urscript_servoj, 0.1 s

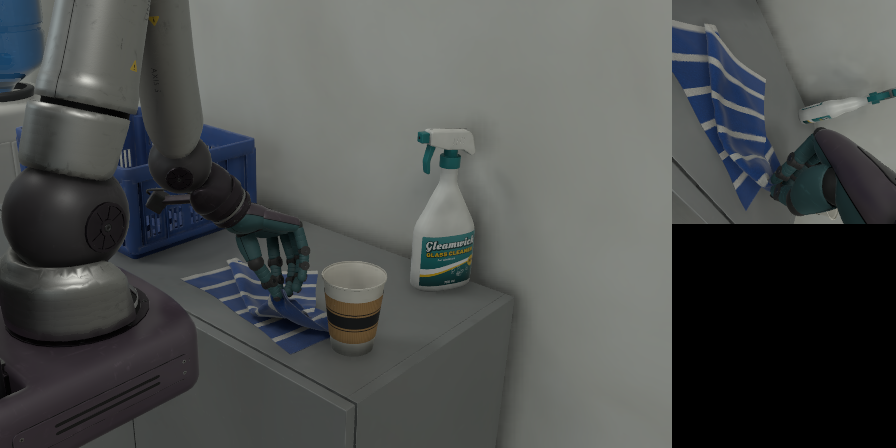R joints -11 20 13 145 62 -36 -61, 377 31 83, 4 -40 -92, 99 13 -1, 0, tips 15 37 125, 21 48 125, 4 47 126, -13 47 122, -27 49 109. Torso joints 720. Camera -257 -625 544, 70 61 -37, 67 -75 2
servoj([-0.1846, 0.3447, 0.2273, 2.5221, 1.0845, -0.6280, -1.0644])
rq_move(255)
set_thumb([0.015, 0.037, 0.125])
set_index([0.021, 0.048, 0.125])
set_middle([0.004, 0.047, 0.126])
set_ring([-0.013, 0.047, 0.122])
set_little([-0.027, 0.049, 0.109])
set_torso([0.720])

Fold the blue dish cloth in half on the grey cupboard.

servoj([-0.1912, 0.2345, 0.1982, 2.4430, 1.3356, -0.4979, -1.3252])
set_thumb([0.017, 0.055, 0.119])
set_index([0.020, 0.040, 0.121])
set_middle([0.005, 0.044, 0.124])
set_ring([-0.013, 0.048, 0.122])
set_little([-0.028, 0.049, 0.109])
